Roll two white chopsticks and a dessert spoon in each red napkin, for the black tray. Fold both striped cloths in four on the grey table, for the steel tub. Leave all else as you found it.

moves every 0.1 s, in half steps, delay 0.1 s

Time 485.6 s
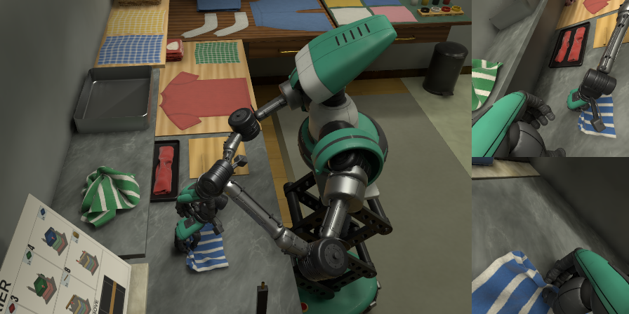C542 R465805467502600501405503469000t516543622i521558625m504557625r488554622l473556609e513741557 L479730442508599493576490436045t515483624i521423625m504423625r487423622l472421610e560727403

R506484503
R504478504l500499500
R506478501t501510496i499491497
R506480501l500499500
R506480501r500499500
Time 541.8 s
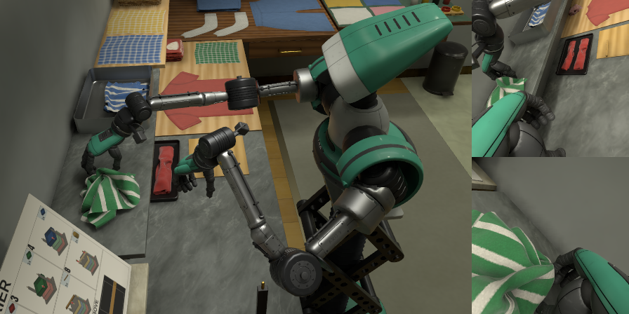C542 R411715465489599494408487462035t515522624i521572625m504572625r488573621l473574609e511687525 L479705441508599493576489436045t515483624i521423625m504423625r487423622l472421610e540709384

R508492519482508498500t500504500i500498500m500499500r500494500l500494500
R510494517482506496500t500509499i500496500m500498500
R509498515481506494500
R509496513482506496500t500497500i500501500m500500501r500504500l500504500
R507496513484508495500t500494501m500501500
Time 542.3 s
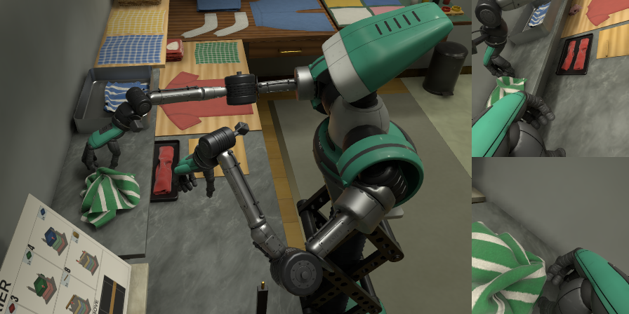C542 R410714468492598479406486470025t515529623i521568625m504570625r488567621l473569609e510688532 L479705441508599493576489436045t515483624i521423625m504423625r487423622l472421610e540709384

R507494515484508495500
R507496515484508495500
R507498515484506495500
R509498509490504497500
hold
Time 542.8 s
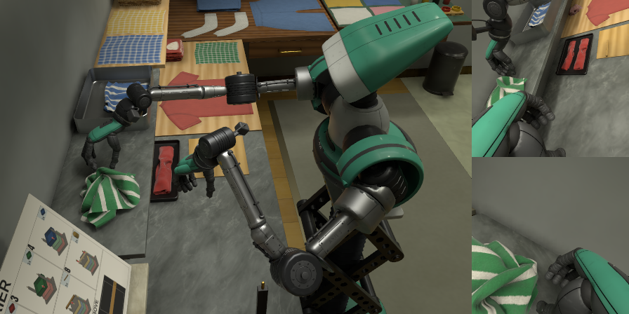C542 R410713470494594466403486478033t515523624i521571625m504571625r488572621l473574609e510690536 L479705441508599493576489436045t515483624i521423625m504423625r487423622l472421610e540709383

hold
hold
R510502497500502500500t500503500r500498500l500498500
R509504491498506500500t500507499i500497500m500499500r500496500l500496500
R509506487498506500500t500503500i500496500m500496500
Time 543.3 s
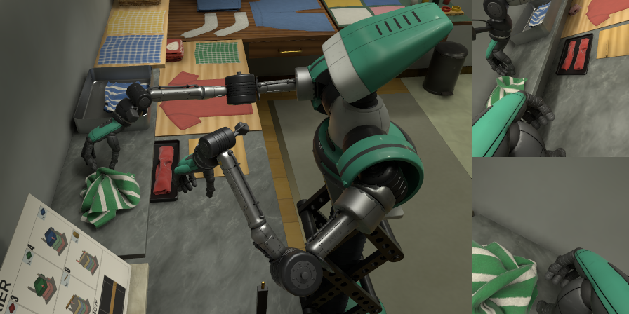C542 R409713469494594465403487480031t515525624i521570625m504571625r488570621l473572609e510691536 L479705441508599493576489436045t515483624i521423625m504423625r487423622l472421610e540709383

R511506487500506500500t500505499i500497500m500498500
R511506491t500499500
R511504493t500502500i500499500m500499500
R512504495t500506498i500496499m500498499
R514502495t500500501i500499500m500499500
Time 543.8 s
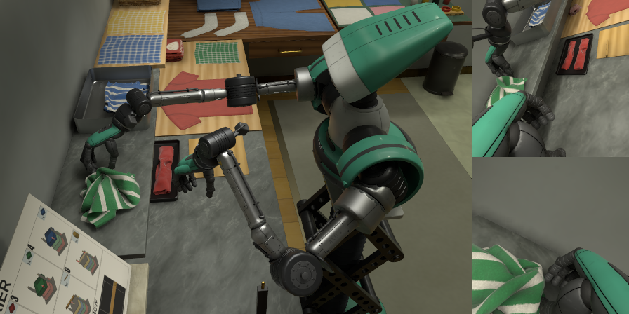C542 R409714466493594466402487483024t515528624i521567625m504569625r488568621l473570609e510690533 L479705441508599493576489436045t515483624i521423625m504423625r487423622l472421610e540709383

R514502495t500497500i500501500m500499500
R514502495
R514502497t500497500
hold
hold
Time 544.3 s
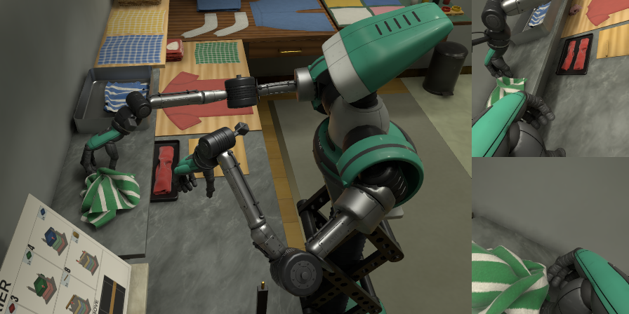C542 R409715464493594466402487483025t515527624i521567625m504567625r488568621l473570609e510690531 L479705441508599493576489436045t515483624i521423625m504423625r487423622l472421610e540709383

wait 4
R512502505
R512502503
R512502503
R512502503
hold
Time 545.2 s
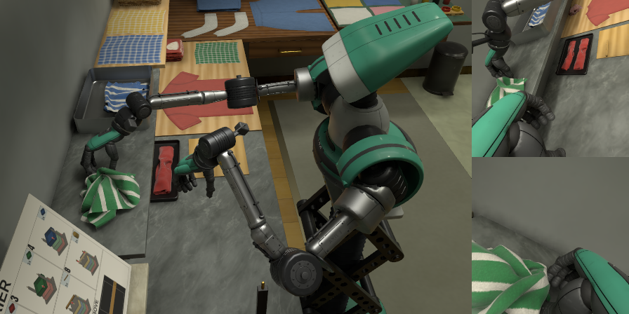C542 R409715464493594466402487483026t515526624i521567625m504567625r488568621l473570609e510690531 L479705441508599493576489436045t515483624i521423625m504423625r487423622l472421610e540709383

R512502503
hold
hold
hold
R514500503500494502500
R516500501500486504500
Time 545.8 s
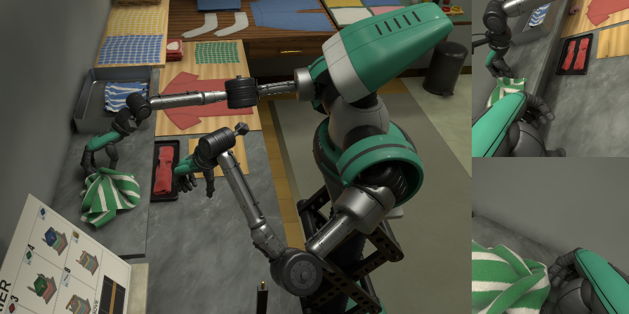C542 R409716464493594466402487483026t515526624i521567625m504567625r488568621l473570609e510691531 L479705441508599493576489436045t515483624i521423625m504423625r487423622l472421610e540709383

R518500498501482506500
R518500498503480506500
R518500498503480506500
R518500498500482504500
R518500502500490502500
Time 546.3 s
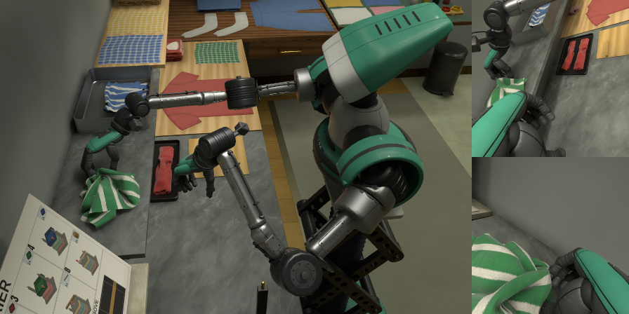C542 R410716462495594466408483466026t515526624i521567625m504567625r488568621l473570609e510691531 L479705441508599493576489436045t515483624i521423625m504423625r487423622l472421610e540709383

hold
R515500507
hold
hold
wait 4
R516498505
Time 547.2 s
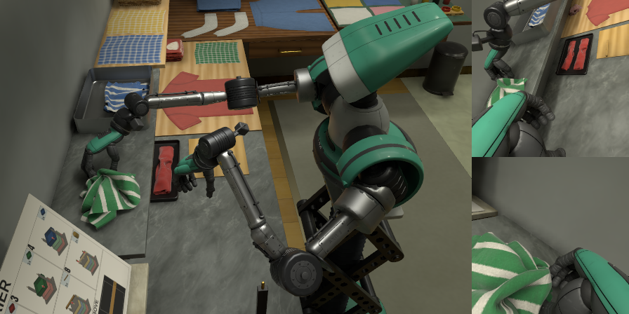C542 R411716462496594466409483463026t515526624i521567625m504567625r488568621l473570609e510691530 L479705441508599493576489436045t515483624i521423625m504423625r487423622l472421610e540709383

hold
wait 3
R514502503
R514504503
R514504503
R514504505
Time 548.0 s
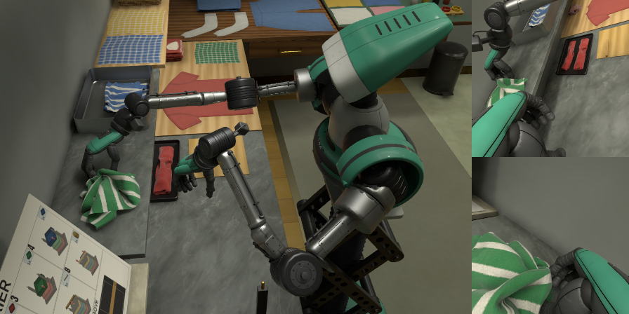C542 R411716462496594466409483463026t515526624i521567625m504567625r488568621l473570609e510691530 L479705441508599493576489436045t515483624i521423625m504423625r487423622l472421610e540709383

R514504503
hold
R514504503
Rt500499501
hold
Rt500498501
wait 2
Rt500502500r500496500l500496500
Rt501506499i500498500m500499500r500495500l500495500
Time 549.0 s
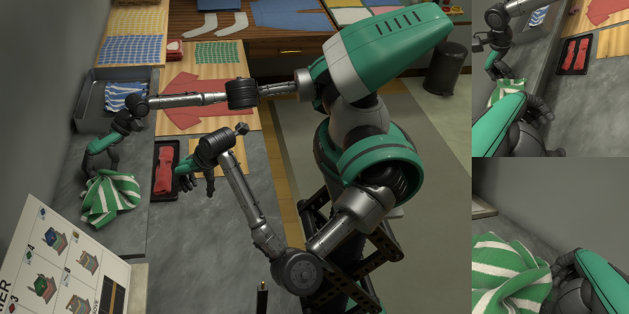C542 R411716462496594466409483463025t515527624i521567625m504567625r488568621l473570609e510691530 L480705441508599493576489436045t515483624i521423625m504423625r487423622l472421610e540709384

R516504505t501511497i500495499m500498499
Rt501511497m500497499r500497500
R515502507t500506498l500498500
R516502505t500499500i500501500m500500501
Ri499500500m500500501r500498500
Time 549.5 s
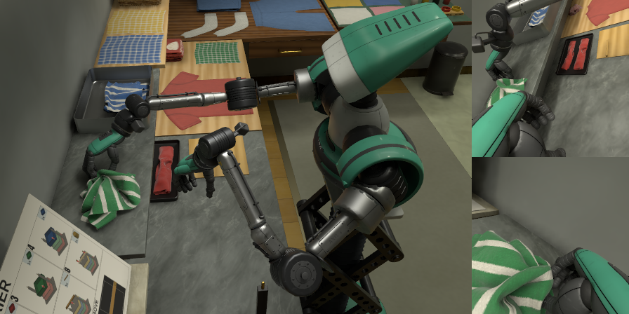C542 R411717462496594466409482463011t516538622i521563624m504565624r488563622l473565609e510692531 L479705441508599493576489436045t515483624i521423625m504423625r487423622l472421610e540709383

R516504505t500499501m500499500
R515504507t500502500i500498500
R515504507500500500500t500504500i500498500l500499500
Rt500505499i500497500m500498500r500497500
Rl500498500
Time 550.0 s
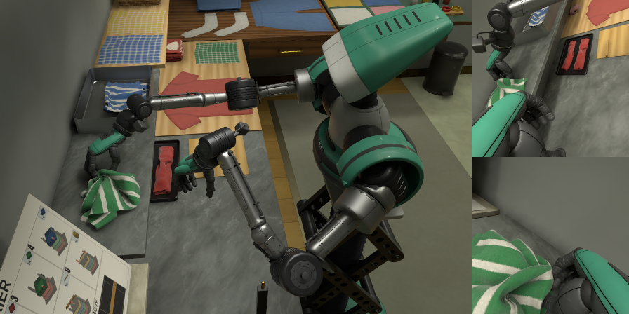C542 R412717462495594466409482463009t516538622i521562624m504564624r488563622l473563609e510693533 L479705441508599493576489436045t515483624i521423625m504423625r487423622l472421610e540709383

Rt500503499i500497499m500498500r500496500
Rt500502499m500498499r500495499l500498500
Rt500502500i500498500m500498500
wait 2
Rt501507497i500495498m500497499r500496500l499498500
Rt501510496i500493498m500496499
Rt501510496m500496499
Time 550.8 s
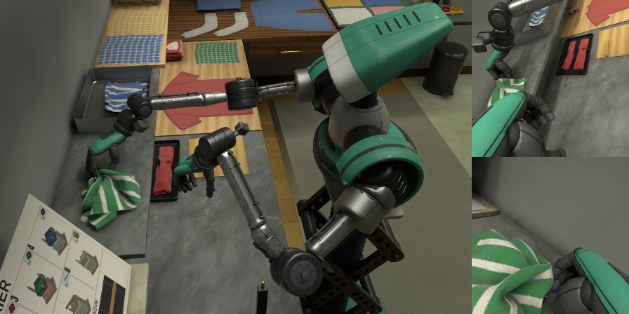C542 R412717462495594466409482463000t516544621i521558624m504559624r488560622l472560609e510693533 L479705441508599493576489436045t515483624i521423625m504423625r487423622l472421610e540709384

Rr500496499l500499500
Ri500493498m500497499r500495499l500499500
Rl500498500
Rt501510496
Rm500497499
Ri499493497r500496499
R512504505i499492497m500497499
R513502507r500496499
R513498509
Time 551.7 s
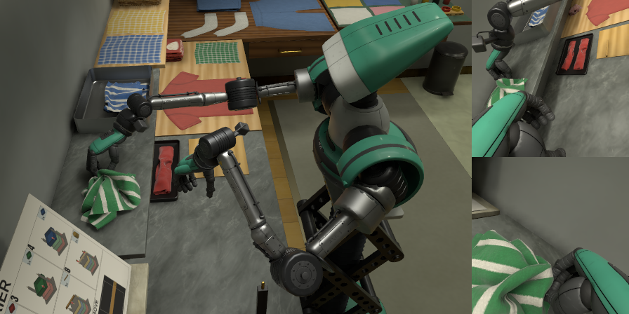C542 R412717462495594467409482463000t516545621i521558625m504556624r488556622l472557609e510693533 L479705441508599493576489436045t515483624i521423625m504423625r487423622l472421610e540709383

R513494509500500496500
R511490511t501510496l500499500
R513488513t500504499i500495498m500499500
R514490519t499499501i500497500m500501501
R514490519i500497499r500499500
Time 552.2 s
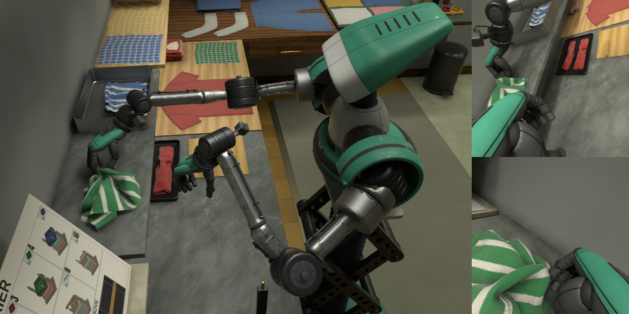C542 R413715464497594467409484463000t516546621i521558625m504556624r488555622l472556609e510692534 L479705441508599493576489436045t515483624i521423625m504423625r487423622l472421610e540709383

R514490519i499496499
R514492519t500502500m500499500r500498500l500499500
R512492519r500499500
R512492517
R511494513t501503499i500497500m500499500r500499500l500499500
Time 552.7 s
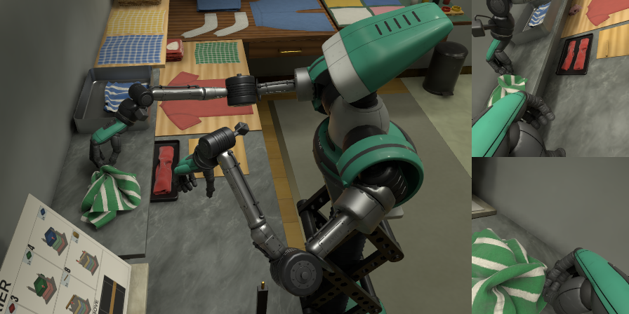C542 R413713469497594467409483463000t515544623i520556624m504556624r488553622l472555609e510693538 L479705441508599493576489436045t515483624i521423625m504423625r487423622l472421610e540709383

R511498509
Ri500496499
Rt501503499m500498500r500499500l500499500
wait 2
Rt500503499
R508498503500502502500
R511492507504504502500
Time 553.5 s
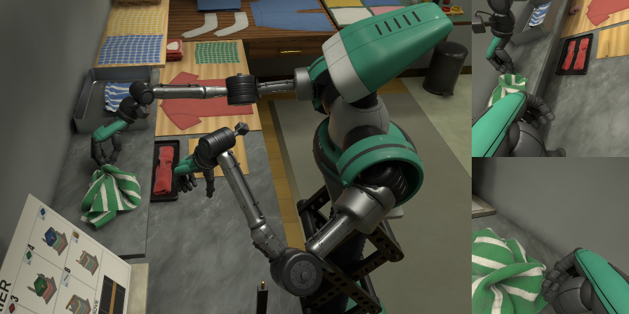C542 R414712470496594467409484463000t515544622i521555624m504555625r488551622l472554609e510694540 L479705441508599493576489436045t515483624i521423625m504423625r487423622l472421610e540709383

R511486513508506501500
R511480513510506501500
R511482515512506501500
R511482515512506501500
R511484513510506501500
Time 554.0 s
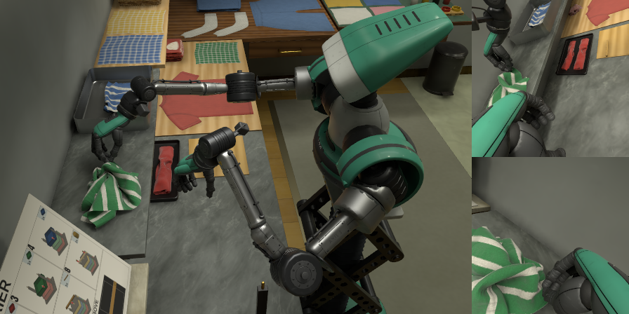C542 R414708473494597475407485467000t515544622i521555624m504555625r488551622l472553609e510691541 L479705441508599493576489436045t515483624i521423625m504423625r487423622l472421610e540709383

R511490509
R509496505502502500500
hold
hold
hold
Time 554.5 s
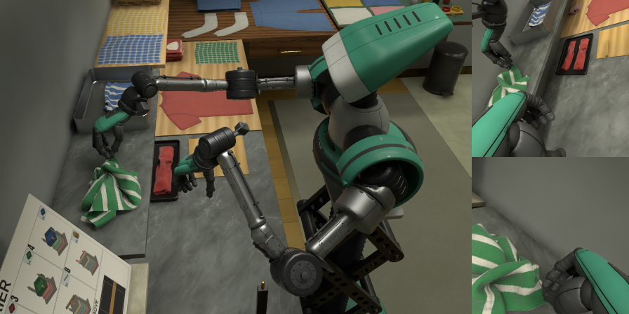C542 R415706475493598479406487469000t515544622i521555625m504555625r488551622l472553609e510689541 L479705441508599493576489436045t515483624i521423625m504423625r487423622l472421610e540709384

hold
hold
R508502499
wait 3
R511490511502500502500
R516480521504502504500
R516474525507502505500
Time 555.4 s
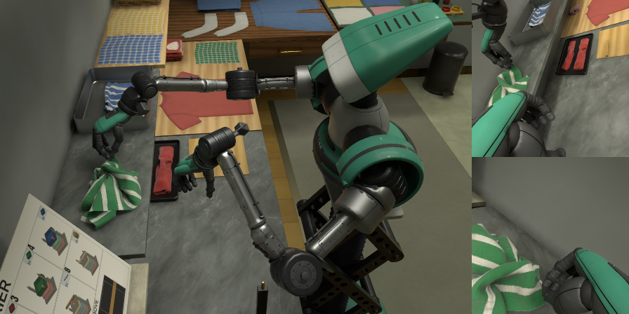C542 R415705476492598480406486469000t515544622i521555625m504555625r488551622l472553609e510689543 L479705441508599493576489436045t515483624i521423625m504423625r487423622l472421610e540709383

R516476523506502503500
R516476523504504504500
R516476523504504504500
R514476523506502503500
R516476523506502503500
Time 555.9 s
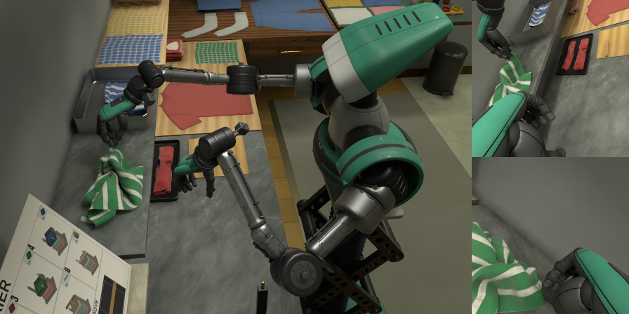C542 R417699481488598485406484471000t515544622i521555624m504555625r488551622l472553609e510688547 L479705441508599493576489436045t515483624i521423625m504423625r487423622l472421610e540709384

R516476523506502503500
R516476523504502504500
R518476520503502506500
R522476520501502506500e501490508
R524474518501502506500
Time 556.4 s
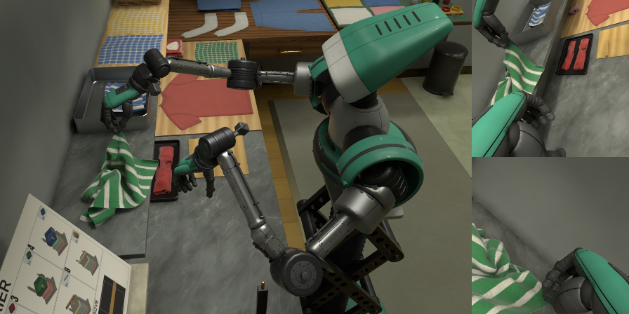C542 R421692487484598490406481472000t515544622i521555624m504555625r488551622l472553609e511686554 L479705441508599493576489436045t515483624i521423625m504423625r487423622l472421610e540709383

R524472518501502506500
R524474516501502506500
R524474516501502506500
R524474518501502506500
R524474518501502506500
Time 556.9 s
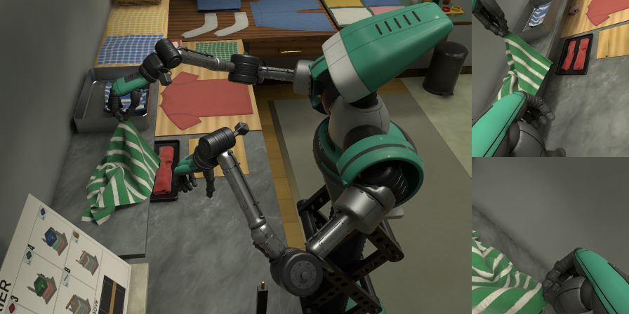C542 R426685492478597491407476474000t515544622i521555625m504555625r488551622l472553609e513685560 L479705441508599493576489436045t515483624i521423625m504423625r487423622l472421610e540709383

R524474518501502506500
R524474518501502508500
R524472518501502508500
R522476516501502506500
R515484511
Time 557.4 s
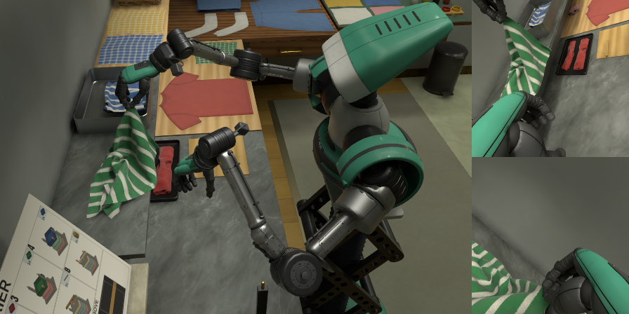C542 R430677497471595492408470475000t515544622i521555625m504555625r488551622l472553609e515685565 L479705441508599493576489436045t515483624i521423625m504423625r487423622l472421610e540709383

hold
hold
hold
hold
hold
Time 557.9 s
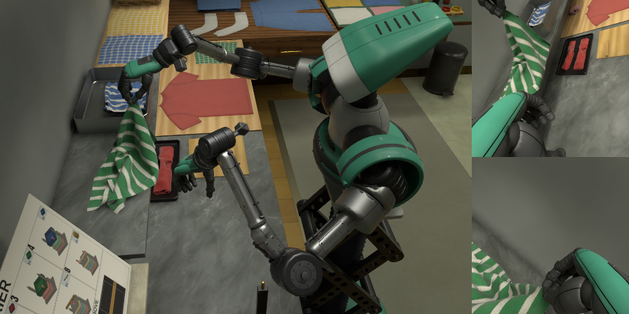C542 R431676498470595492408469476000t515544622i521555625m504555625r488551622l472553609e515684566 L479705441508599493576489436045t515483624i521423625m504423625r487423622l472421610e540709383

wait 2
R518496496498500502500
R533492493498500504500
R540490494498500504500
R540488494498500504500
R540488494498500504500e500496502
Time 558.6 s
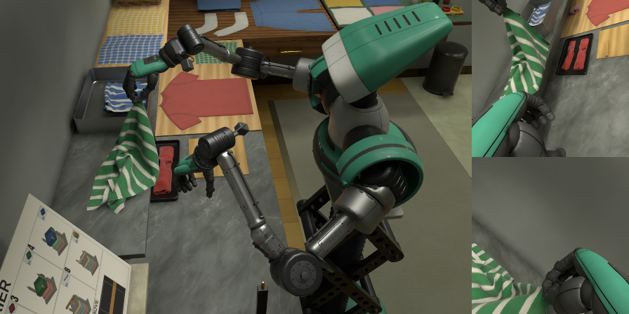C542 R437674496468594491409467476000t515544622i521555625m504555625r488551622l472553609e516685568 L479705441508599493576489436045t515483624i521423625m504423625r487423622l472421610e540709383

R539490492500500504500
R539490492500500504500
R539488492498500504500
R538490495498500504500
R538490495498500504500
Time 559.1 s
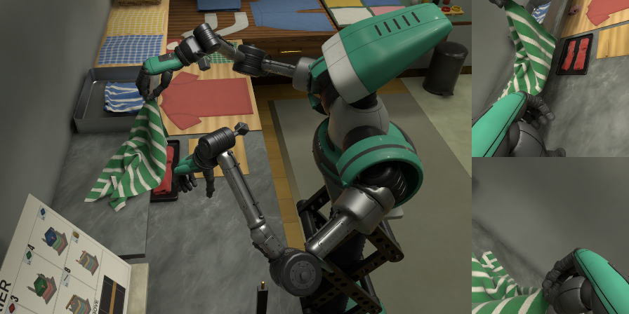C542 R446671494464593490410462477000t515544622i521555625m504555625r488551622l472553609e517684571 L479705441508599493576489436045t515483624i521423625m504423625r487423622l472421610e540709384

R539488492498500504500
R539488492498500504500
R537488493498500504500
R536490495500500504500
R524494496
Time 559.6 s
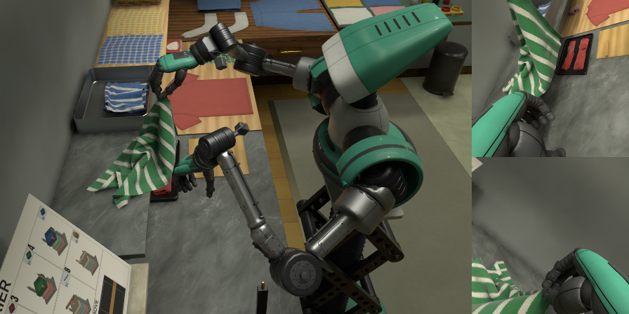C542 R455668493460591489412458477000t515544622i521555625m504555625r488551622l472553609e518684572 L479705441508599493576489436045t515483624i521423625m504423625r487423622l472421610e540709384

Ri500497499
R504502500
hold
hold
hold
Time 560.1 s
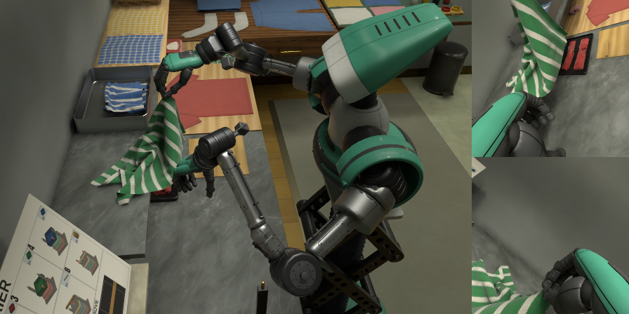C542 R457667492459591489412458477000t515544622i521555625m504555625r488551622l472553609e518684572 L479705441508599493576489436045t515483624i521423625m504423625r487423622l472421610e540709384

hold
hold
B499498500
B494490500
B488480500
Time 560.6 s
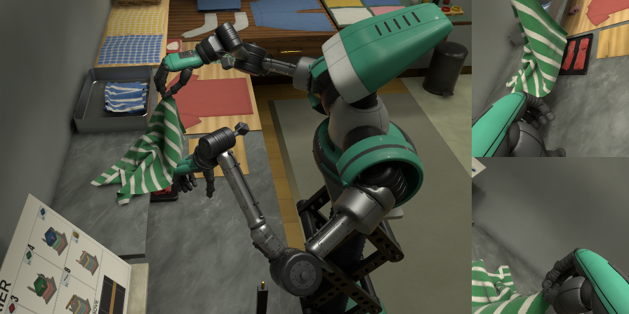C542 R457668492459591490412458477000t515544622i521555625m504555625r488551622l472553609e518684572 L479705441508599493576489436045t515483624i521423625m504423625r487423622l472421610e540709384

B483471500
B480465500
B478462500
B479463500
B482469500
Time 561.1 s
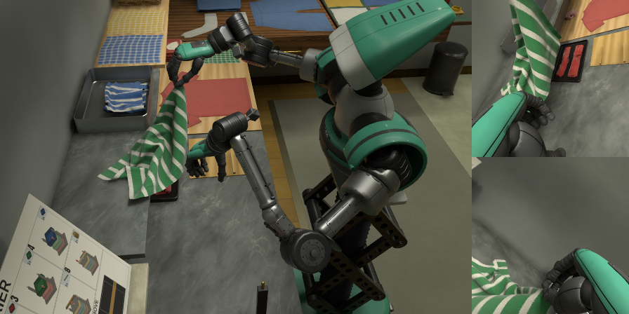C542 R465667509459591489412458477000t515544622i521555625m504555625r488551622l472553609e525684588 L487704458508599493576489436045t515483624i521423625m504423625r487423622l472421610e548709400

B487477500
R501502490500500500500 B492487500
hold
hold
hold
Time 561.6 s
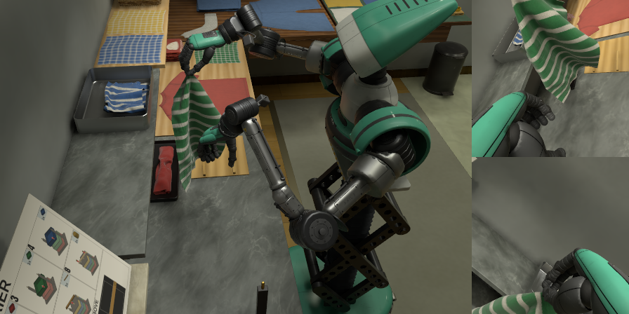C542 R470667521459591489412458477000t515544622i521555625m504555625r488551622l472553609e530684599 L493704470508599492576489436045t515483624i521423625m504423625r487423622l472421610e553709411

hold
R505500506
hold
hold
hold
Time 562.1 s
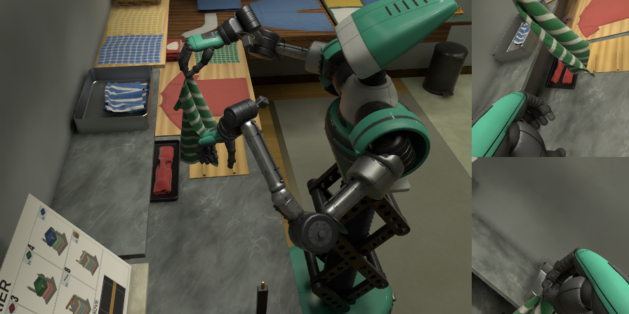C542 R470667520459591489412458477000t515544622i521555625m504555625r488551622l472553609e530684599 L492704469508599493576489436045t515483624i521423625m504423625r487423622l472421610e553709411

hold
R504502500
hold
hold
hold
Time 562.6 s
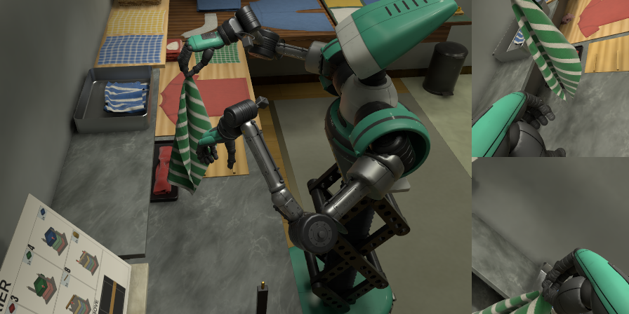C542 R470668519459591489412458477000t515544622i521555625m504555625r488551622l472553609e530684599 L492705468508599493576489436045t515483624i521423625m504423625r487423622l472421610e553709411

L504502500
hold
hold
hold
hold
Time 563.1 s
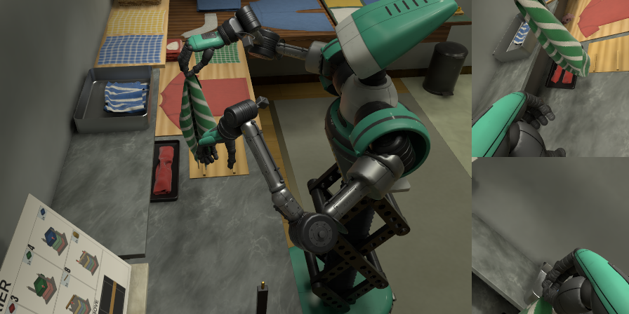C542 R470668520459591489412458477000t515544622i521555625m504555625r488551622l472553609e530684599 L492705468508599493576489436045t515483624i521423625m504423625r487423622l472421610e553709411

hold
hold
hold
hold
hold
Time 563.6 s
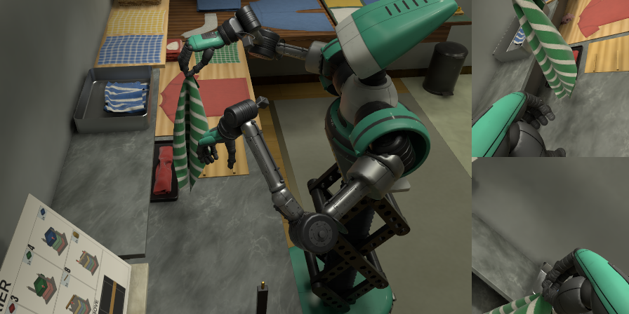C542 R470668520459591489412458477000t515544622i521555625m504555625r488551622l472553609e530684599 L492705468508599493576489436045t515483624i521423625m504423625r487423622l472421610e553709411

hold
hold
hold
hold
hold
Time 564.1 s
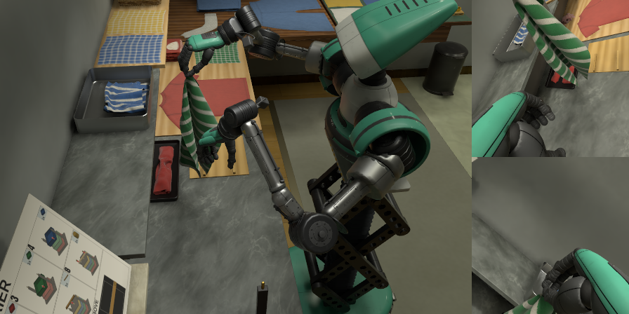C542 R470668520459591489412458477000t515544622i521555625m504555625r488551622l472553609e530684599 L492705468508599493576489436045t515483624i521423625m504423625r487423622l472421610e553709411

hold
hold
hold
hold
hold
